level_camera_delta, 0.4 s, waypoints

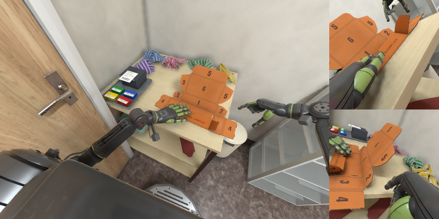R 393 487 352, -42 90 6, -49 -29 82, 58, tips 15 -3 125, 15 96 126, 6 43 74, -10 40 66, -21 39 60. L 48 565 362, 31 93 18, -83 36 -43, 29, tips 56 -104 74, 27 -144 97, 4 -153 102, -18 -145 97, -40 -123 85. Base. Camera 1335, 0 78 63, 100 0 0

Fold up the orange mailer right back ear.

R506475519486523516479t500513499i500486499m500500500r500500500l500500500 L496517496495501507485t500500499i498509509m506515514r500500500l500499499 B500500500
